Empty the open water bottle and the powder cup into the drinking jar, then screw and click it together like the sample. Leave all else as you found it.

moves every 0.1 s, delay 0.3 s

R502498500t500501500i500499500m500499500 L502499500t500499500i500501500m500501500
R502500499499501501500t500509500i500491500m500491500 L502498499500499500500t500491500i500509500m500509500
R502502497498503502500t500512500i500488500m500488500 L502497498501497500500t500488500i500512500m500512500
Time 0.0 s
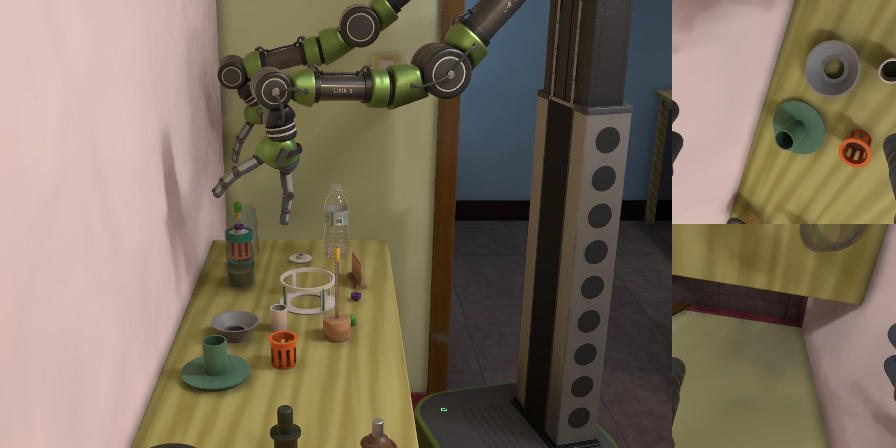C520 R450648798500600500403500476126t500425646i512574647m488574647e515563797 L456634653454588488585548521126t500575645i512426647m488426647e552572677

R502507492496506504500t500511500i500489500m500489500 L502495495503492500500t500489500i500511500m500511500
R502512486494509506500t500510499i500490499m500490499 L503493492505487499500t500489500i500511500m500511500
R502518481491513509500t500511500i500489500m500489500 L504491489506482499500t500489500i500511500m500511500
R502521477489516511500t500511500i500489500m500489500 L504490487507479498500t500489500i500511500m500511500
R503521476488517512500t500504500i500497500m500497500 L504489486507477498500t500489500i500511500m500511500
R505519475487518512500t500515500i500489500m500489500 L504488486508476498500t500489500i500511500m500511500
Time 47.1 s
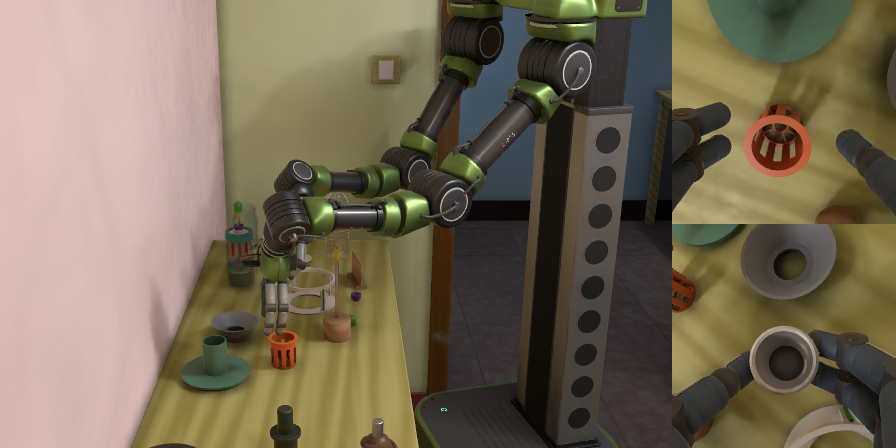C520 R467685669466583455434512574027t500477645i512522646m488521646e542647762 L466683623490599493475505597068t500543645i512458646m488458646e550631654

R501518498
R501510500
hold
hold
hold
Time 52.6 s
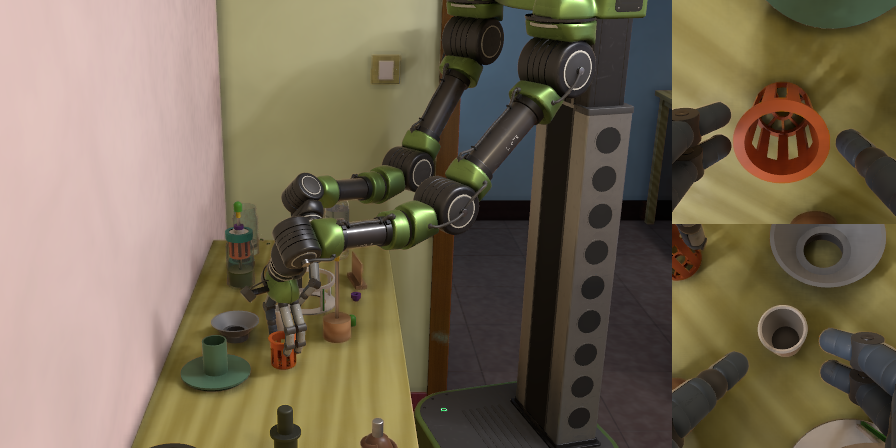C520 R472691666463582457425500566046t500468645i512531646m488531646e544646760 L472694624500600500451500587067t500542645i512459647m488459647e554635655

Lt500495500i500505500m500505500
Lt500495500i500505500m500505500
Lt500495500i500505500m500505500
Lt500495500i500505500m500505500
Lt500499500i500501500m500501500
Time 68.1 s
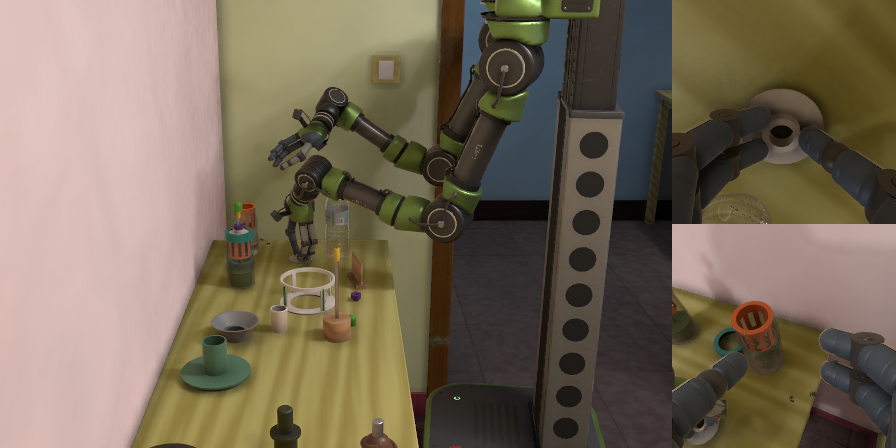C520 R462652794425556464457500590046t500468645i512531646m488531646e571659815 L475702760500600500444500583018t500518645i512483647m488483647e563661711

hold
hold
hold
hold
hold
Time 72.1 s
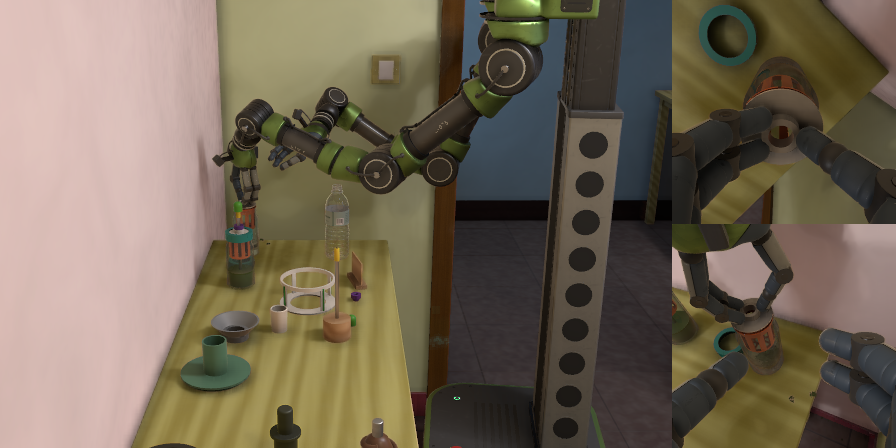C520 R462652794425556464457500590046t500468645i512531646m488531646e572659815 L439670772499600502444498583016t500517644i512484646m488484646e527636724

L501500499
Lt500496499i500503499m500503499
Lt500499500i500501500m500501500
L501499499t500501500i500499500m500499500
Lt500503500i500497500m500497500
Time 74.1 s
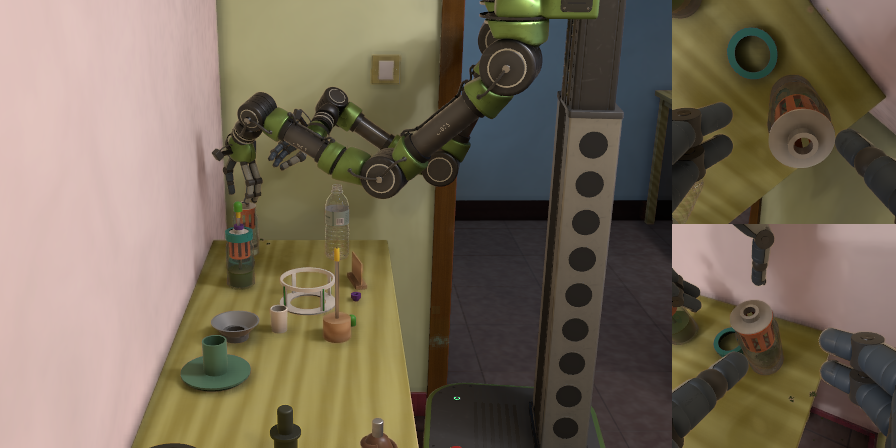C520 R462652794425556464457500590046t500468645i512531646m488531646e572659815 L438664762496600501434497575070t500544645i512457647m488457647e528639721

L504551497
L504537500
L503521501
hold
hold
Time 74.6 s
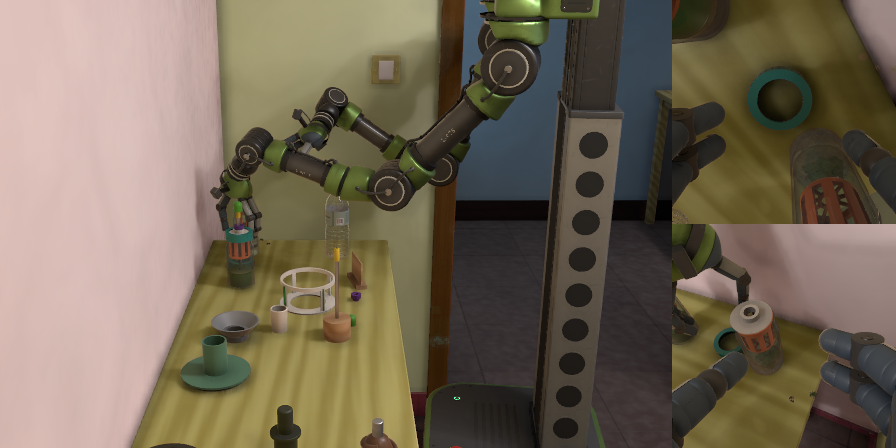C520 R461652794425556464457500590046t500468645i512531646m488531646e572659815 L437687751501600499425501566076t500547646i512454647m488454646e533644716

hold
hold
L501503500
L501507500
L501515500
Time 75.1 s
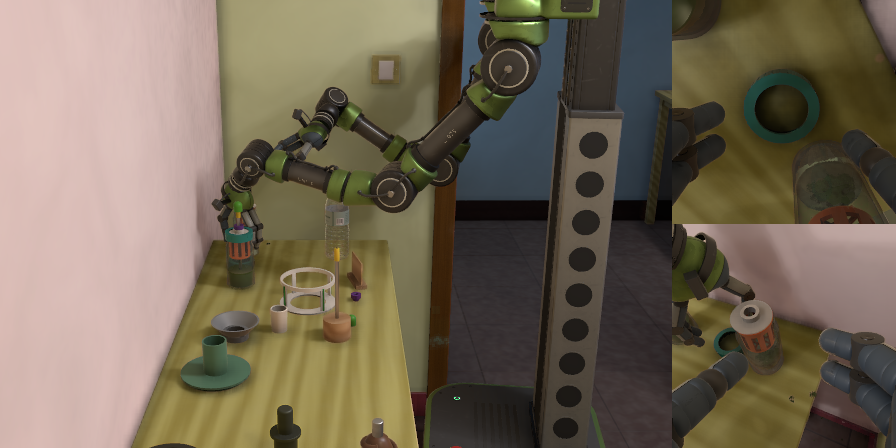C520 R462652794425556464457500590046t500468645i512531646m488531646e572659815 L438691751501600499425501566076t500547646i512454647m488454646e533645716

L501520500
L502524500
L501523499500500500500
L502520499
L501515499
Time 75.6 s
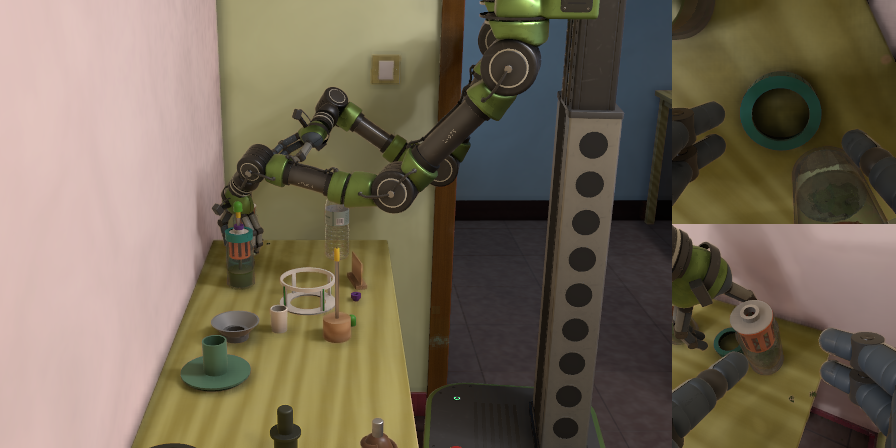C520 R462652794425556464457500590046t500468645i512531646m488531646e572659815 L438695751501600499425501566076t500547646i512454647m488454646e534645716

hold
L501504500
hold
hold
hold
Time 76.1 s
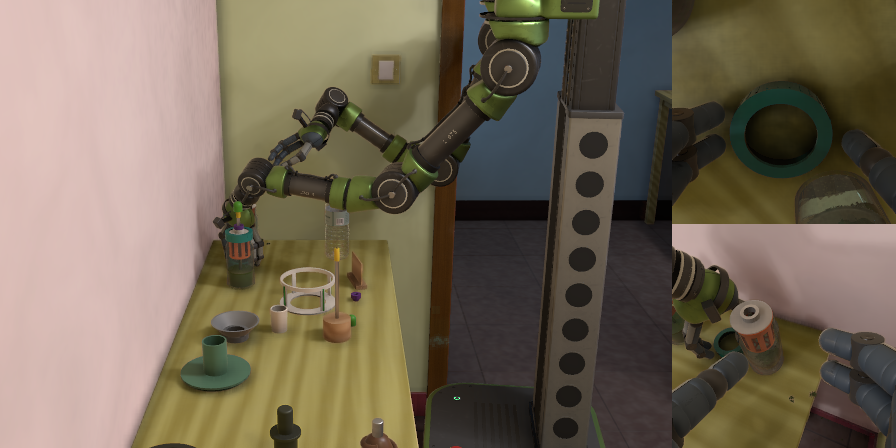C520 R462652794425556464457500590046t500468645i512531646m488531646e572659815 L438703751501600499425501566076t500547646i512454647m488454646e534645715

Lt500496500i500504500m500505500
Lt500495500i500505500
Li500505500m500505500
Lt500495500i500505500m500505500
Lt500495500i500505500m500505500
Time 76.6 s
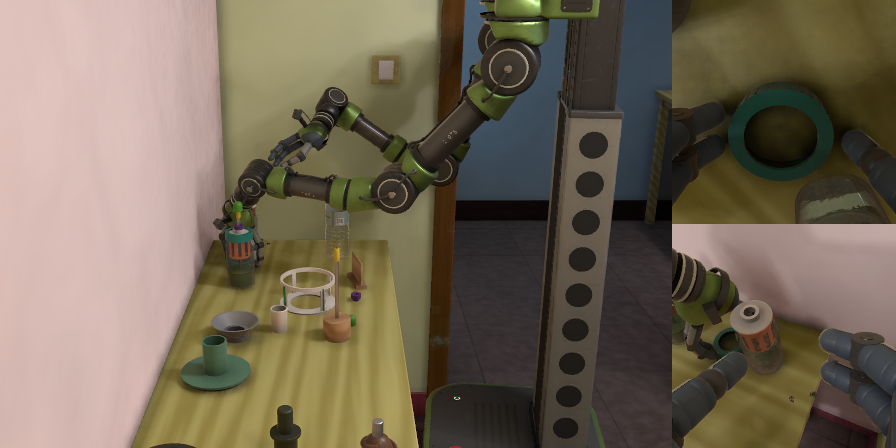C520 R462652794425556464457500590046t500468645i512531646m488531646e572659815 L438703751501600499425501566075t500546646i512455647m488455646e534645716

Lt500495500i500505500m500505500
Lt500495500i500505500m500505500
Lt500499500i500501500m500501500
Lt500491498i500506499m500506499
Lt500482496i500513498m500513498
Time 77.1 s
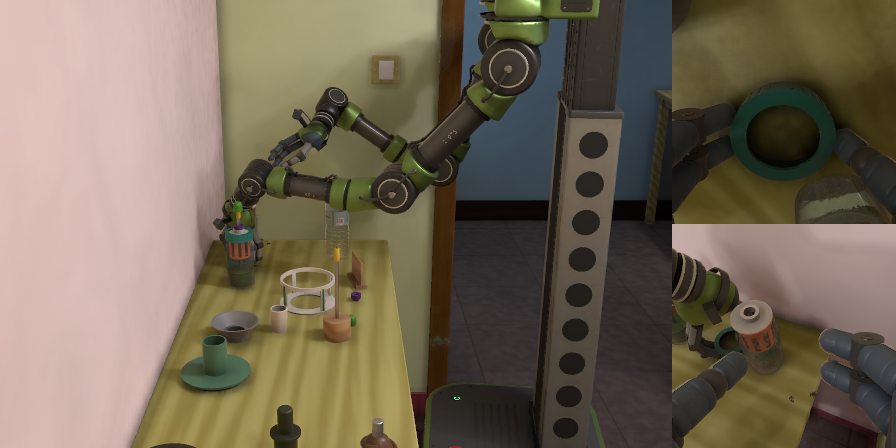C520 R462652794425556464457500590046t500468645i512531646m488531646e572659815 L438703751501600499425501566061t500540646i512462647m488462646e534645716

Lt500477494i500518497m500517497
Lm500518497
Lt500478495i500520496m500520496
hold
hold
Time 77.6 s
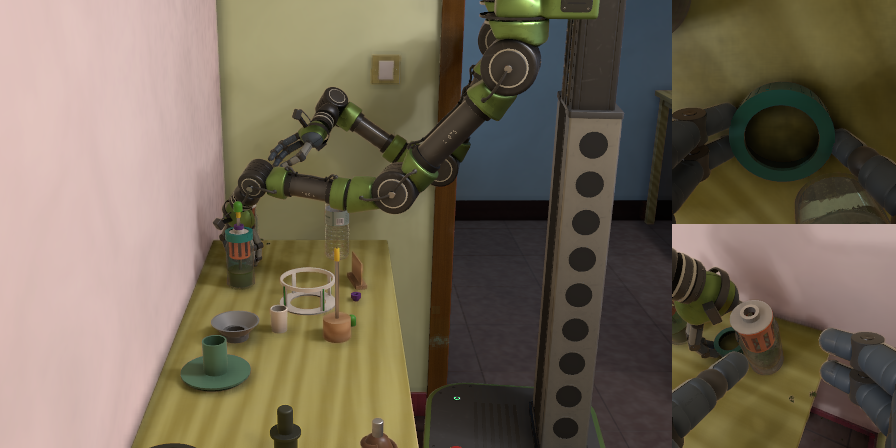C520 R462652794425556464457500590046t500468645i512531646m488531646e572659815 L438703751501600499425501566057t500537645i512463647m488463646e534645716

R501504498499500501500t500491500i500509500m500509500 L501492499
R501510495499500503500t500483500i500517500m500517500 L501484499
R500523491498501507500 L504469496500499500500
R499534486496501510500 L508455493500497500500
R498546482494502513500 L511441490500496500500
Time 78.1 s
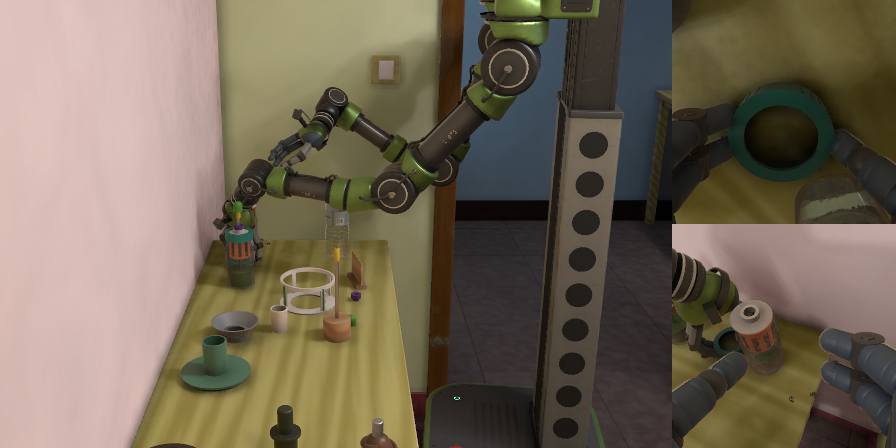C520 R461652794425555464457500590049t500466645i512532646m488532647e572660815 L438702751501600499425501566056t500536645i512463647m488463646e534645716

R498553478493501515500 L513433492
R496558476493502515500 L513430498
R494559476493501515500 L511431508500502499500
R492555476494501514500 L507439526500507499500
R490547478495501512500 L501451542500510499500
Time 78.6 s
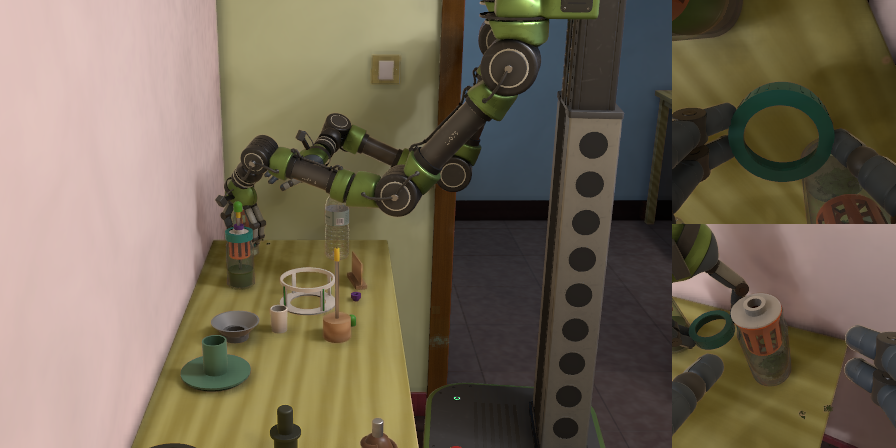C520 R460668787417540462458500591079t500451645i512547646m488548646e584664811 L441682749500600500422500563056t500536645i512463647m488463646e535646715

R490535483496501509500 L495474552499510500500
R492523488 L491494553500508500500
R495512494 L491506544
R499505496499500501500 L493509531
L496506517
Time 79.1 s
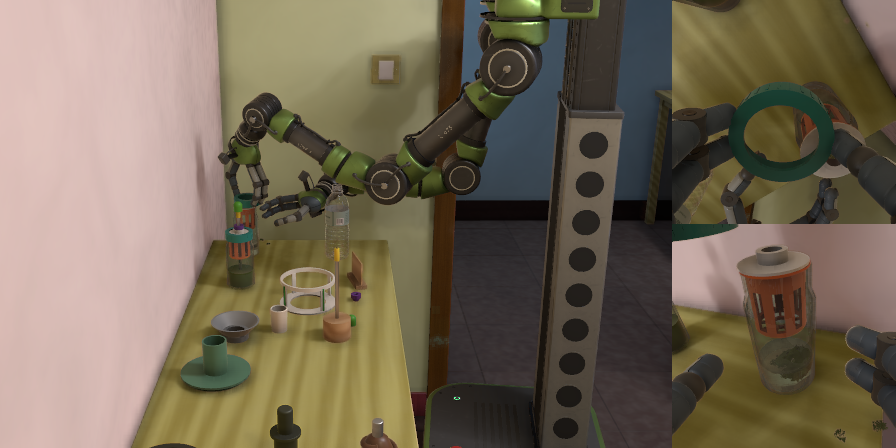C520 R456686779411524460459500591079t500451645i512547646m488548646e585664810 L442662759501600499428501569056t500536645i512463647m488463646e530640721

R501499499
hold
L501500500
hold
hold
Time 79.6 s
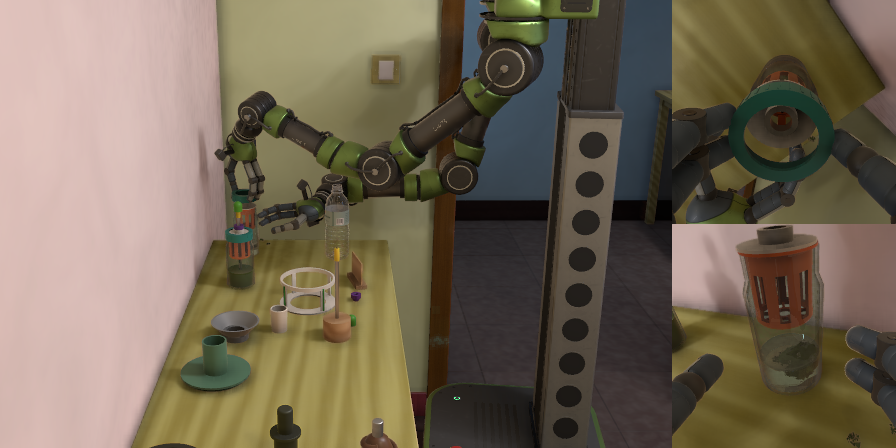C520 R455689778411521460459500591079t500451645i512547646m488548646e583664810 L439665772501600499431501572056t500536645i512463647m488463646e527635727

hold
hold
R500500498
hold
hold
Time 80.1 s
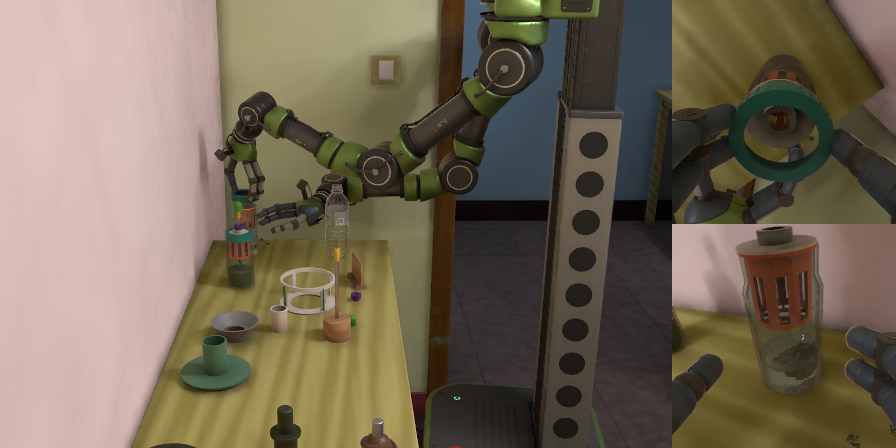C520 R455689778411521460459500591079t500451645i512547646m488548646e583664810 L439665772501600500431501572056t500536645i512463647m488463646e527635727

hold
hold
R500499499 L504500499497500506500
R498499498 L507502499495500512500
R494500497 L510504500494500517500
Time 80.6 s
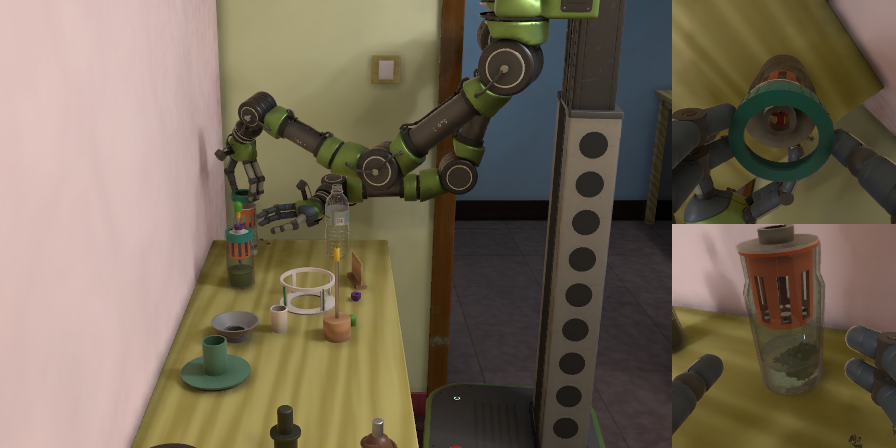C520 R455689777411521460459500591079t500451645i512547646m488548646e583663810 L439665772501600500431501572056t500536645i512463647m488463646e527635727

R491500495 L511505501494500518500
R487501494 L508506500496500514500
R484502493 L504507500
R483503492 L501507499
R483503492 L500506500
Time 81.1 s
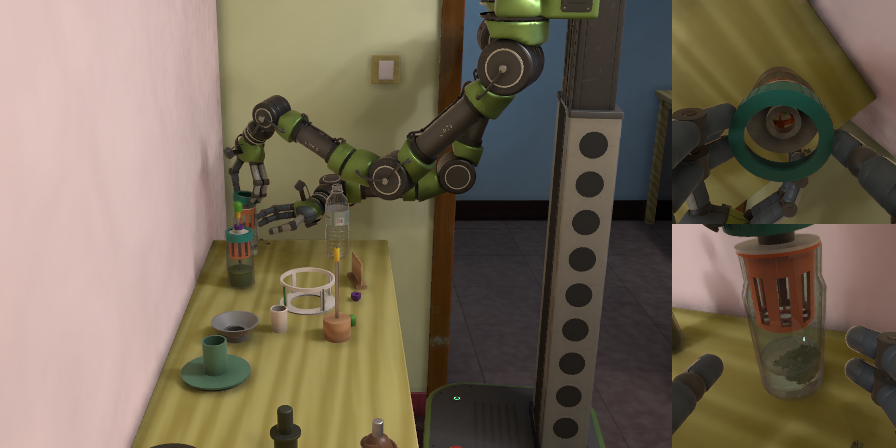C520 R453689777411521460459500591079t500451645i512547646m488548646e581663809 L441666772486599494431494572056t500536645i512463647m488463646e534642727

R484503492 L499504499
R484502492 L498501499
R485503492 L497500498500500499500
R487502493 L496500498501500498500
R490502495 L495500498502500494500
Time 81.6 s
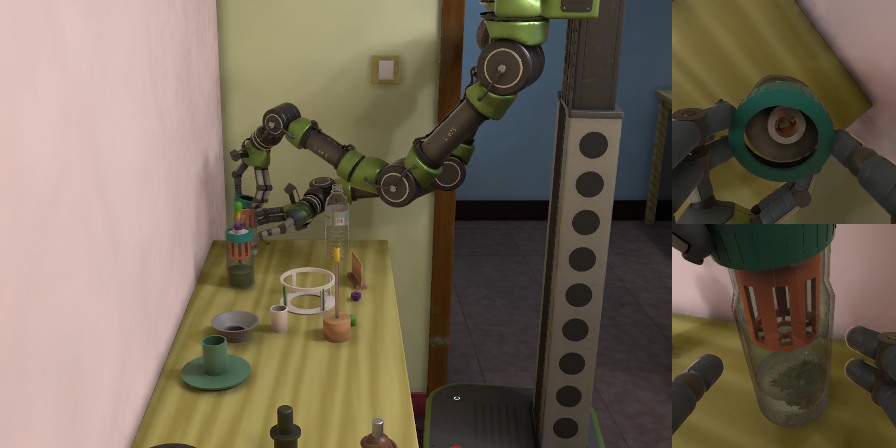C520 R446691773411521460459500591079t500451645i512547646m488548646e572660809 L441669772479597492432491572056t500536645i512463647m488463646e538645726

R493501496 L495501498503500490500
L495501498503500486500
L496503498504500485500
L498504499503500487500
L500506499503500490500
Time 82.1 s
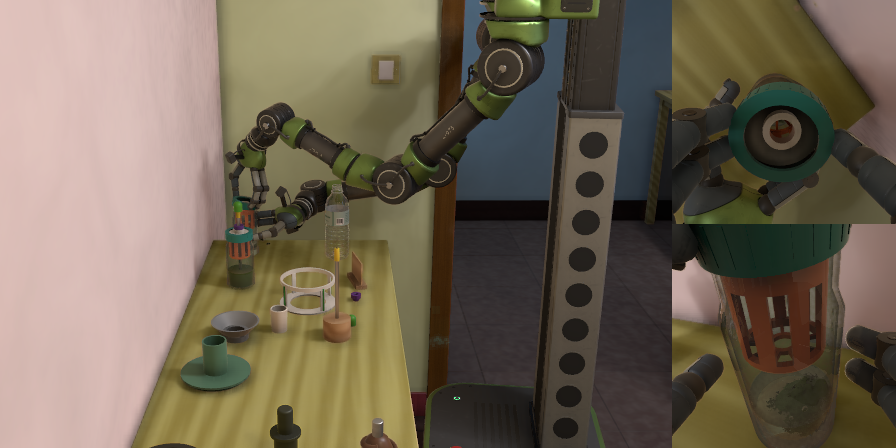C520 R441692771411521460459500591079t500451645i512547646m488548646e567658808 L440670772484599494431494572056t500536645i512463647m488463646e535642726

L501505499502500493500
hold
hold
hold
hold
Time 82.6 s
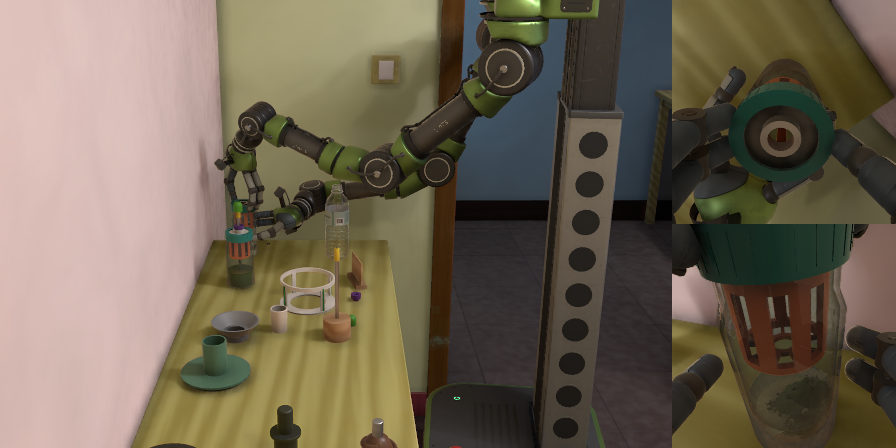C520 R440692771411521460459500591079t500451645i512547646m488548646e567658808 L439672771501600498431502572056t500536645i512463647m488463646e528636726

Rt500505500i500495500m500496500
Rt500506500m500495500
Ri500495500m500495500
Rt500505500i500495500m500495500
Rt500505500i500495500m500495500
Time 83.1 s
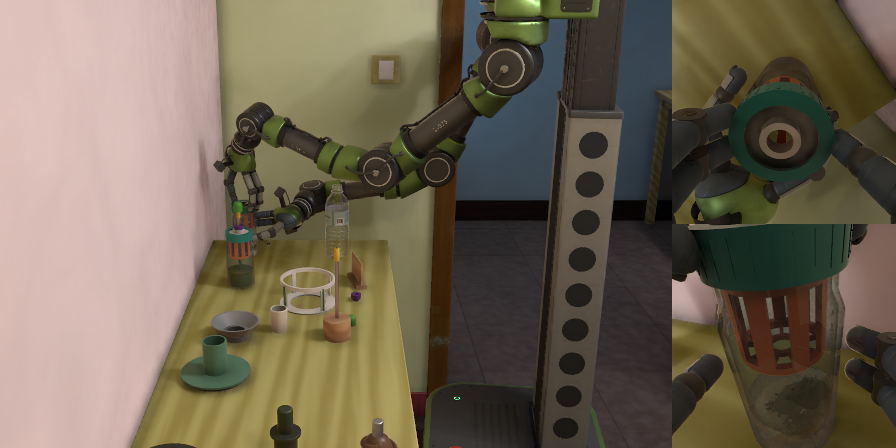C520 R440692771411521460459500591078t500452645i512547646m488547646e567658808 L439672771503600498431503572056t500536645i512463647m488463646e527636726

Rt500505500i500495500m500495500
Rt500505500i500495500m500499500
Rt500506500m500495500
Rt500519496i500486498m500485498 Lt500479496
Rt500531491i500476495m500475495
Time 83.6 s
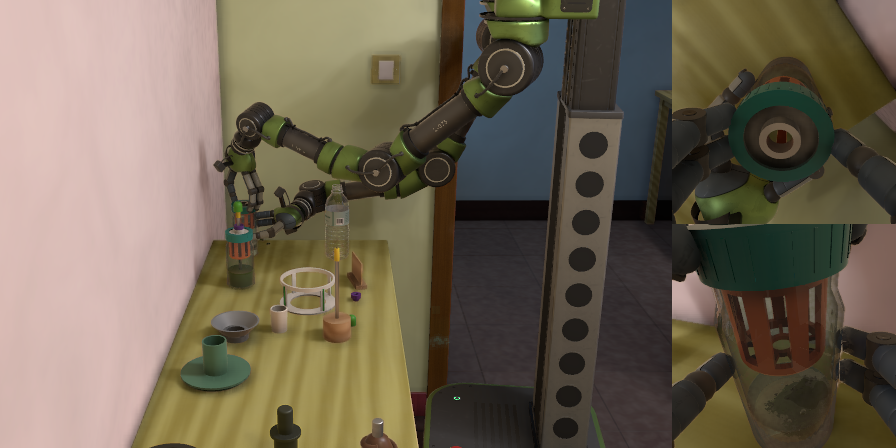C520 R440692771411521460459500591063t500460645i512540647m488541647e567658808 L439672771503600498431503572056t500536645i512463647m488463646e527636726

Rt500533489i500473494m500473494
Rt500534489i500471493m500471493
Rm500470493
hold
hold
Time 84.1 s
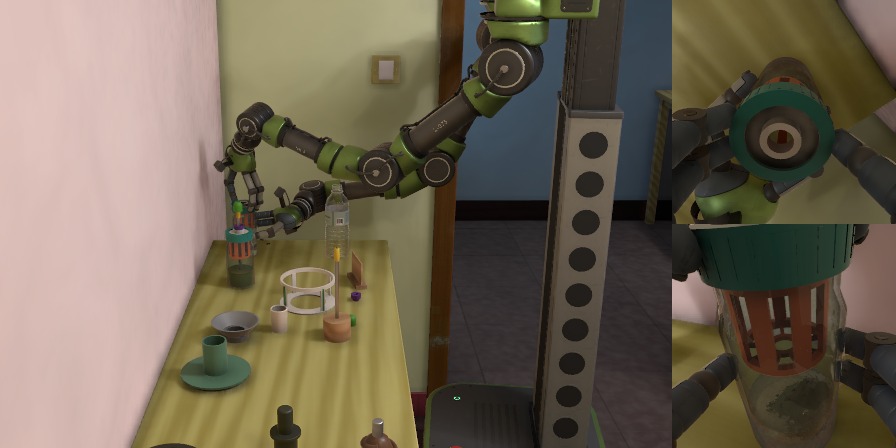C520 R440692771411521460460500591059t500463644i512539646m488540646e567658808 L439672771503600498431503572057t500537645i512463646m488463646e527636726

R501499501500495500500 L501500499500520500500
R500499501500490500500 L501500499500540500500
R500499502500486501500 L501500499500556500500
R499499502500485501500 L501500499500562500500
R500499503500485500500 L501500500500564500500
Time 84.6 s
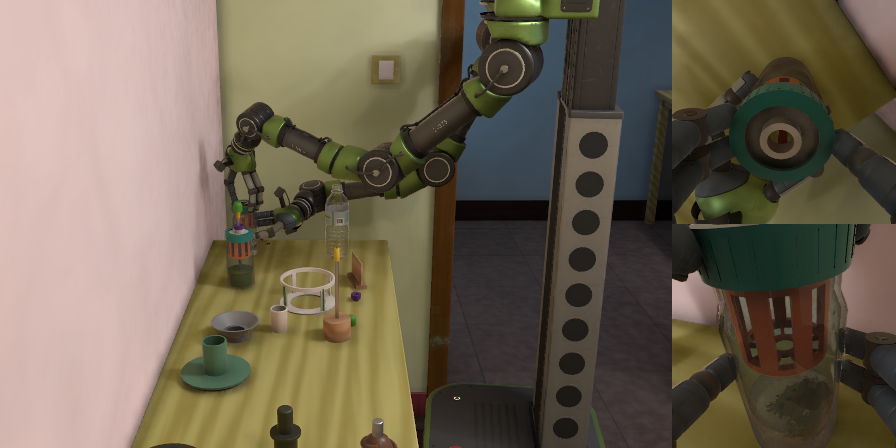C520 R440692771411521460459500591059t500464644i512539646m488540646e566657808 L439672771503600498434503575057t500537645i512463646m488463646e527635726

R500499503500484500500 L501500499501565500500
R500499503500484500500 L502500499501565500500
R501499502500485500500 L502500499501562500500
R501499501500489500500 L503499499501545499500
R502498501 L503499499500526499500
